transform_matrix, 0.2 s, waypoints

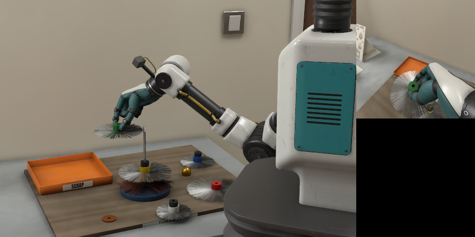R 586 -337 991, 30 43 -85, 82 -58 0, 13, tips 15 26 124, 15 65 125, 6 45 63, -10 43 56, -22 41 51. Base. Camera -97 1001 1468, 34 -89 -29, -93 -36 0
matrix: 0.492 0.815 0.305 0.586 0.690 -0.579 0.434 -0.337 0.530 -0.003 -0.848 0.991; gripper: 0.013; thumb: 0.015 0.026 0.124; index: 0.015 0.065 0.125; middle: 0.006 0.045 0.063; ring: -0.010 0.043 0.056; little: -0.022 0.041 0.051
base: 0.000 0.000 0.000

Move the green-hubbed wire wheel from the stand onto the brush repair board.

matrix: 0.493 0.814 0.307 0.614 0.691 -0.581 0.431 -0.304 0.529 0.000 -0.848 0.956; gripper: 0.000; thumb: 0.016 0.037 0.122; index: 0.017 0.055 0.123; ring: -0.010 0.042 0.057; little: -0.021 0.041 0.051
